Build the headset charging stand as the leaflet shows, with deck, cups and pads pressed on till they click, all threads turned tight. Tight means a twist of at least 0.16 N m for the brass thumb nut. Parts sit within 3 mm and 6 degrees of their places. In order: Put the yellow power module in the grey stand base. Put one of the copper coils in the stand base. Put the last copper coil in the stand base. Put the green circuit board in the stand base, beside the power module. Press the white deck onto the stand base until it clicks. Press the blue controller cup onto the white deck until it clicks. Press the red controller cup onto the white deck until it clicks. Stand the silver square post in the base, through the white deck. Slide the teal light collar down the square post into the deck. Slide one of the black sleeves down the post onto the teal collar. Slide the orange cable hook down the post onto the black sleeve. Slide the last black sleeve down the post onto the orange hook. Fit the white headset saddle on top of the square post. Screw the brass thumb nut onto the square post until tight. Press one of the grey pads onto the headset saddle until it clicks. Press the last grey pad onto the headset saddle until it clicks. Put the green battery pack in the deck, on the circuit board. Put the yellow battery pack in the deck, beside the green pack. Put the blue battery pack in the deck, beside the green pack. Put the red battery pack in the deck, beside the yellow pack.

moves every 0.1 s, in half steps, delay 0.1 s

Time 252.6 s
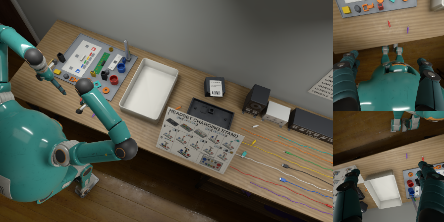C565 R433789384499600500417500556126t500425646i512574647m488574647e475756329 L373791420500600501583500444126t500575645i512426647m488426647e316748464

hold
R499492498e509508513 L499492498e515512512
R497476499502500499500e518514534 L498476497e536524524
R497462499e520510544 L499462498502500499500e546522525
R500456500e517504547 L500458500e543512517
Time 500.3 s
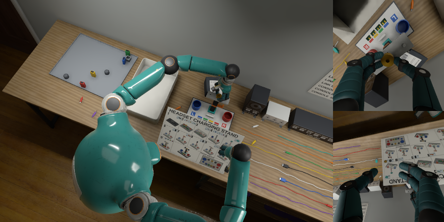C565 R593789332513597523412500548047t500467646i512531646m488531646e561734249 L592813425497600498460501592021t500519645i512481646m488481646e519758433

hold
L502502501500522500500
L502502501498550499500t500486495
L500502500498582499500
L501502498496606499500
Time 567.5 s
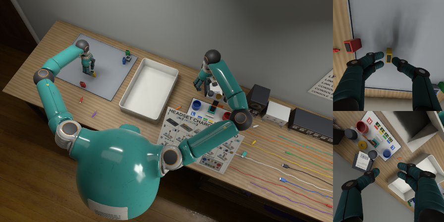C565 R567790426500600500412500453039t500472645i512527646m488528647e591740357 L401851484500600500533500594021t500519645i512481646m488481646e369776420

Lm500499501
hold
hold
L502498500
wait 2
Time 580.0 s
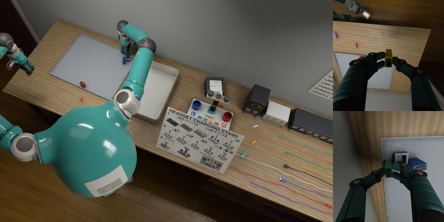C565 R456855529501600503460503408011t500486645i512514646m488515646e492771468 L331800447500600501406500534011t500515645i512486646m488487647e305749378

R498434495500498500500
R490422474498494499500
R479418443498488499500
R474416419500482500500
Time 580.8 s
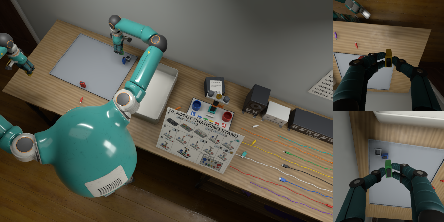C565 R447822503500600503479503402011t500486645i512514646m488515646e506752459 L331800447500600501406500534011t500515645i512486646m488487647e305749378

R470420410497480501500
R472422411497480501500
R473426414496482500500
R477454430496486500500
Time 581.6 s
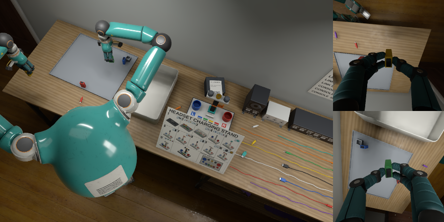C565 R439806477500600501498501400011t500486645i512514646m488515646e509745455 L331800447500600501406500534011t500515645i512486646m488487647e305749378

hold
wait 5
B499499499
B495496497
B490492494
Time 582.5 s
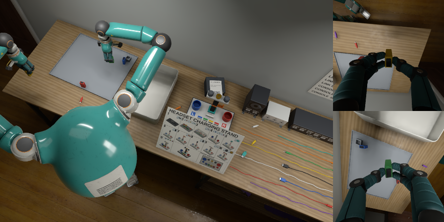C565 R439806477500600501498501400011t500486645i512514646m488515646e510745454 L332800447500600501406500534011t500515645i512486646m488487647e306749378

B485488491
R505500498 B480483488
B475479486
B471476483
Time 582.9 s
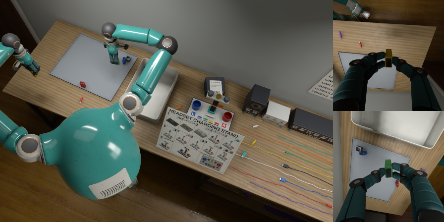C565 R451806473500600501495501400011t500486645i512514646m488515646e524745448 L343800446500600501407500537011t500515645i512486646m488487647e317749378

B467474481
B463471479
Rt500511496i500490496m500490496 B460468477
B458466475
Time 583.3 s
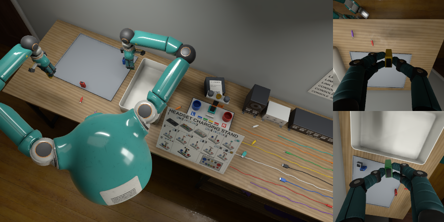C565 R476806464500600501489501401011t500486645i512514646m488515646e548745433 L366800444500600501410500543011t500515645i512486646m488487647e337749377

B456465474
B455464473
B454463473
B453463473
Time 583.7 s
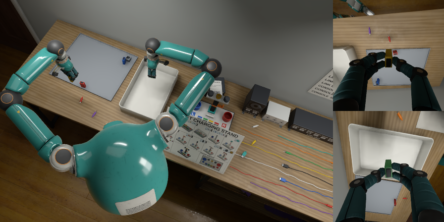C565 R508806450500600501481501402011t500486645i512514646m488514646e578745413 L397800438500600501413500550011t500515645i512486646m488487647e363749374

B454464473
B455464473
B457465475
B459467476
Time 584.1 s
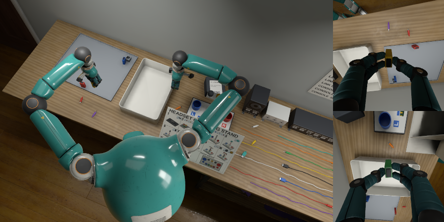C565 R539806433500600501473501404011t500486645i512514646m488514646e605745391 L428800430500600501418500557011t500515645i512486646m488487647e388749369

B461470477
B465472479
B469475482
B473478485
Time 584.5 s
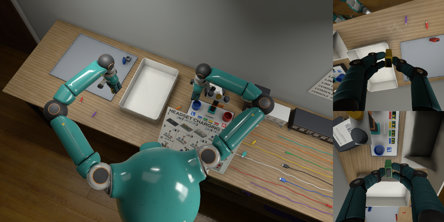C565 R564806416500600501467501406011t500486645i512514646m488514646e626745372 L452800421500600501422500562011t500515645i512486646m488487647e407749364

B477481487
B482485489
B487489492
B492494495
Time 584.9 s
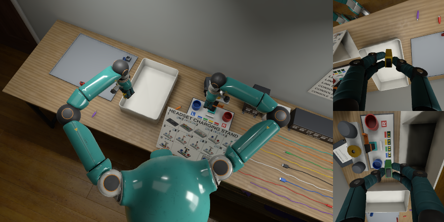C565 R577806407500600501463501407011t500486645i512514646m488514646e636745361 L466800416500600501424500565011t500515645i512486646m488487647e418749360

hold
hold
hold
hold
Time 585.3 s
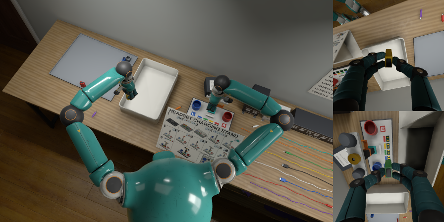C565 R579806406500600501463501407011t500486645i512514646m488514646e637745360 L467800415500600501424500565011t500515645i512486646m488487647e418749360

hold
hold
hold
R500504500
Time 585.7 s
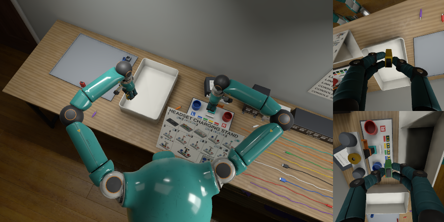C565 R579806406500600501463501407011t500486645i512514646m488514646e637745360 L468800415500600501424500565011t500515645i512486646m488487647e418749360

R500520500
R502540500
R502564500498500500500
R502582500498502502500
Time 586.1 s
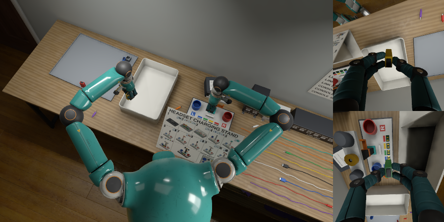C565 R579812406501600501463501407011t500486645i512514646m488514646e637748361 L468800415500600501424500565011t500515645i512486646m488487647e418749360

R502596502498502502500
R502602500
R502600500498500502500e493530521
R502590500e489524521
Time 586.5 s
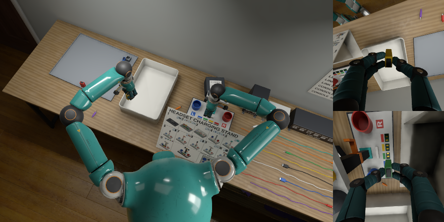C565 R579833406500600498462499408011t500486645i512514646m488514646e636755365 L468800415500600501424500565011t500515645i512486646m488487647e418749360

R502572500
R500550500
R500530498
hold
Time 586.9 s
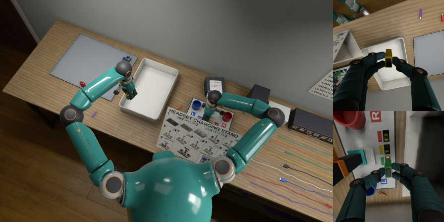C565 R580847406500600498462498408011t500486645i512514646m488514646e635759368 L468800415500600501424500565011t500515645i512486646m488487647e418749360

hold
hold
hold
hold
R504506501502500500500
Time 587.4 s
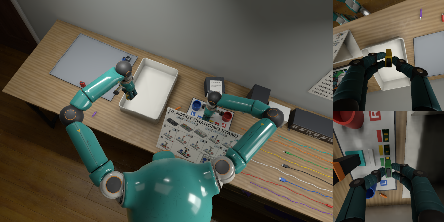C565 R580847406500600498462498408011t500486645i512514646m488514646e635759368 L468800415500600501424500565011t500515645i512486646m488487647e418749360

R506510501506500503500
R504512499
R500510498
R498508500
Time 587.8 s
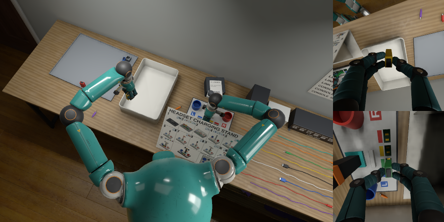C565 R580850406498600500462500408011t500486645i512514646m488514646e636760367 L468800415500600501424500565011t500515645i512486646m488487647e418749360

hold
R500500500
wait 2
R500500500
R500502500
R500510500
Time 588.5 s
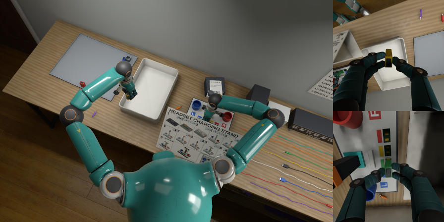C565 R580850406498600500462500408011t500486645i512514646m488514646e636760367 L468800415500600501424500565011t500515645i512486646m488487647e418749360

R500516500
hold
R502504500
hold
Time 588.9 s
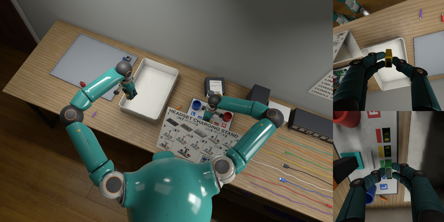C565 R580853406498600500462500408011t500486645i512514646m488514646e636761368 L468800415500600501424500565011t500515645i512486646m488487647e418749360

hold
R500510500
R500518500
R500520498
R498516500
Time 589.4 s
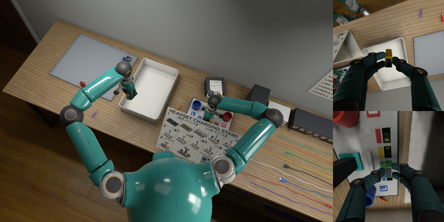C565 R581855406499600500462500408011t500486645i512514646m488514646e635762369 L468800415500600501424500565011t500515645i512486646m488487647e418749360

hold
R500502500
hold
hold
Rt500506498i500495499m500495498
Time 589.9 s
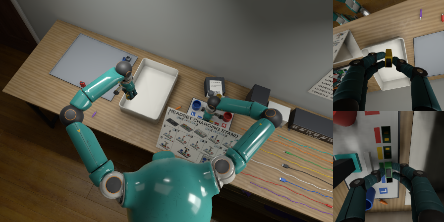C565 R580857406498600501462500408012t500485645i512514647m488515646e635763369 L468800415500600501424500565011t500515645i512486646m488487647e418749360

Rt500499500i500499500m500499500
Rt500498500i500501500m500501500
Rt500497500i500503500m500503500
Rt500497500i500504500m500504500
hold
Rt500498500m500501500
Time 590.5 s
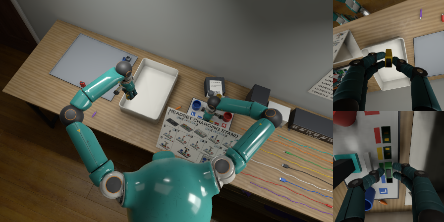C565 R581857406499600500462500408020t500481646i512518647m488518646e635763369 L468800415500600501424500565011t500515645i512486646m488487647e418749360

Rt500498500i500501500m500501500
R500492500i500501500
R500476500
R500456500
R500436500
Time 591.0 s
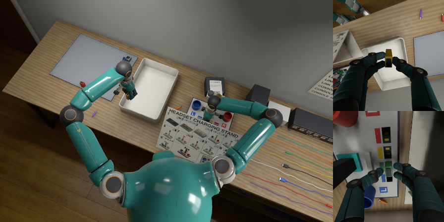C565 R580853406498600501462500408022t500480646i512519647m488519646e636761368 L468800415500600501424500565011t500515645i512486646m488487647e418749360

R500416502
R498394502500498500500
R491392505500482500500e500460484
R480404511498456498500e488464500
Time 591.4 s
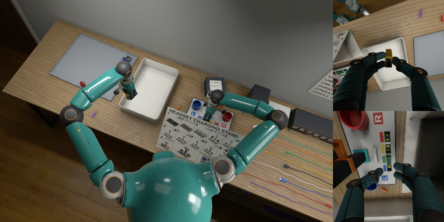C565 R580834406498600501464500407022t500480646i512519647m488519646e638753363 L468800415500600501424500565011t500515645i512486646m488487647e418749360

R471418518498436498500e480474513
R467426521498428500500e475478519
R467434519500428500500
R465434519500428500500
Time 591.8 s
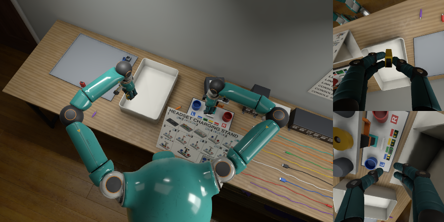C565 R574816410498600500510500401022t500480646i512519647m488519646e633748366 L468800415500600501424500565011t500515645i512486646m488487647e418749360

R465436519500428498500
R465436519500428498500
R467436519498428500500
R467434517498428500500
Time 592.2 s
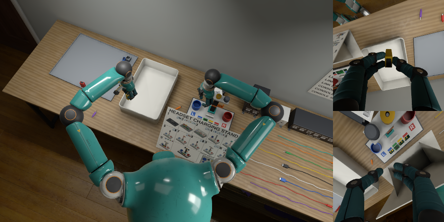C565 R566802414499600500560501420022t500480646i512519647m488519646e626745371 L468800415500600501424500565011t500515645i512486646m488487647e418749360

R467434519500428500500e461476518
R465436519500426500500
R469458516500436500500
R480498511498454500500
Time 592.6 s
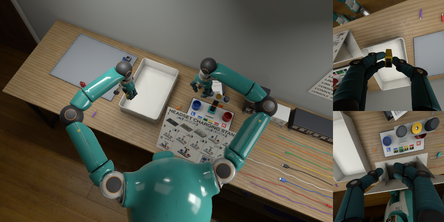C565 R559788418499600500593501462022t500480646i512519647m488519646e618741375 L468800415500600501424500565011t500515645i512486646m488487647e418749360

R491516507500474500500
R495512503
hold
hold
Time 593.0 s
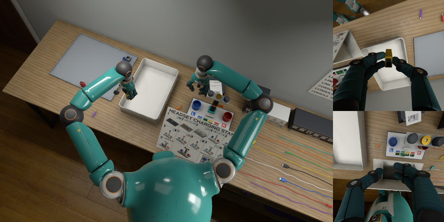C565 R557790419499600500598501478022t500480646i512519647m488519646e617743377 L468800415500600501424500565011t500515645i512486646m488487647e418749360

hold
B500501498
B500502493
B500505484
